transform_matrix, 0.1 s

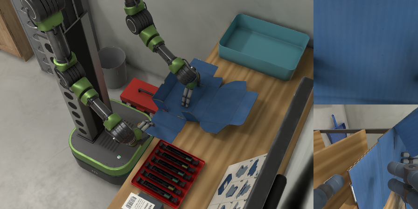R 432 -159 13, 16 84 -52, 5 52 85, 53, tips 0 -36 146, 12 34 147, -12 34 147. L 515 132 17, 1 0 -100, 0 100 0, 126, tips 0 75 146, 12 -74 147, -12 -74 147. Base. Camera 1010 -933 1522, -33 49 -80, 86 50 -5
right matrix: -0.986 0.047 0.160 0.432 0.161 0.522 0.838 -0.159 -0.044 0.852 -0.522 0.013; gripper: 0.053; thumb: 0.000 -0.036 0.146; index: 0.012 0.034 0.147; middle: -0.012 0.034 0.147
left matrix: -1.000 0.004 0.006 0.515 0.004 1.000 0.000 0.132 -0.006 0.000 -1.000 0.017; gripper: 0.126; thumb: 0.000 0.075 0.146; index: 0.012 -0.074 0.147; middle: -0.012 -0.074 0.147
base: 0.000 0.000 0.000

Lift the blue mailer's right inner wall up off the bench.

right matrix: -0.973 0.092 0.211 0.431 0.230 0.397 0.889 -0.141 -0.002 0.913 -0.407 0.016
left matrix: -1.000 0.009 -0.001 0.512 0.009 1.000 0.018 0.133 0.001 0.018 -1.000 0.009; gripper: 0.117; thumb: 0.000 0.071 0.147; index: 0.012 -0.068 0.149; middle: -0.012 -0.069 0.148
